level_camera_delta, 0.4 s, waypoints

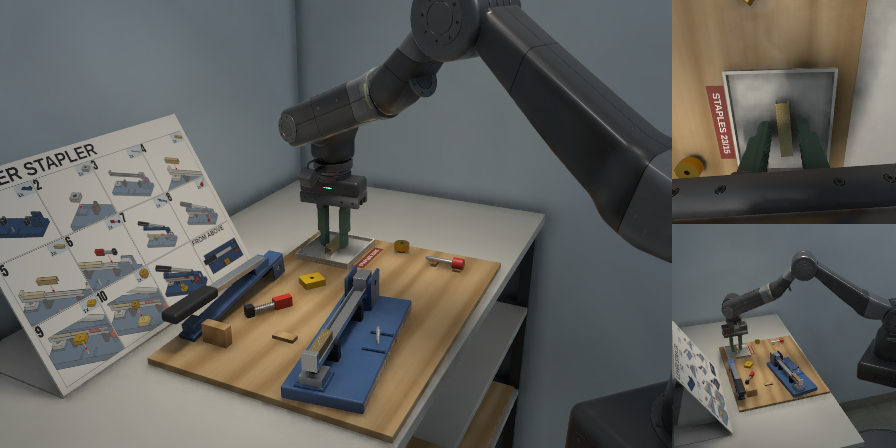R -10 473 1089, 0 100 0, -92 0 40, 26. Base. Camera 1349, -1 38 93, 100 1 0

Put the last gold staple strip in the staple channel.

R500502501500499500484 B501500500
